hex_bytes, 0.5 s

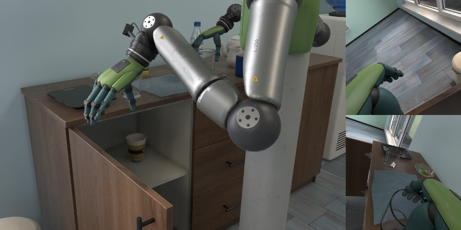R 138 304 1467, -11 95 -30, -98 -16 -15, 71, tips 16 5 125, 21 92 125, 4 91 125, -12 91 122, -28 92 108. L -143 306 826, -8 99 12, 82 -1 58, 96, tips 15 12 123, 21 -104 125, 4 -107 125, -13 -107 122, -28 -104 102. Camera 1218, 0 35 93, 100 -1 0

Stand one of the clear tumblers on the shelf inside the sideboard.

B29CAD90D86784071A68C800800800800800800800800800800800800800800800800800800800800800000800800800800800800800800800800800800800800800
